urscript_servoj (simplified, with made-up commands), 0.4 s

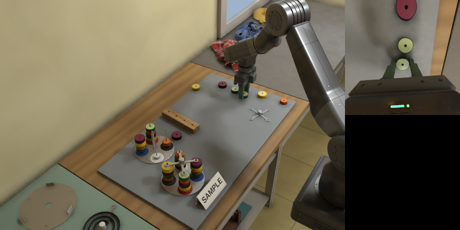R joints 26 59 67 0 54 -26, 580 -323 24, 0 0 -100, 0 -100 0, 38. Torso joints 449. Base. Camera -3 862 983, 50 -59 -63, -79 -60 -6
servoj([0.4496, 1.0276, 1.1634, 0.0006, 0.9457, -0.4526])
rq_move(167)
set_torso([0.449])
set_base([0.000, 0.000, 0.0000])

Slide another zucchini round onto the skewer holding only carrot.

servoj([0.4496, 1.0291, 1.1600, 0.0016, 0.9501, -0.4532])
rq_move(177)
set_base([0.000, 0.000, 0.0001])
